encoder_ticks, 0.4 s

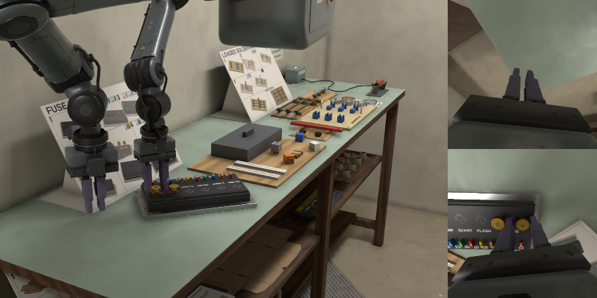R joints 80 6 -132 100 -49 -17 -137, 320 -47 74, 0 0 -100, 66 75 0, 33. L joints 83 54 -123 125 -58 -25 -71, 300 259 152, 0 0 -100, -71 -71 0, 14. Torso joints 630. Base. Camera -324 1191 649, 33 -89 -33, -94 -35 1
2962,2116,546,3189,1493,1858,490,33,2991,2668,648,3466,1385,1768,1243,14,630,0,0,2048

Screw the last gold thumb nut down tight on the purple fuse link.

2982,2096,519,3189,1518,1878,352,0,2991,2668,648,3466,1385,1768,1243,14,630,0,0,2048
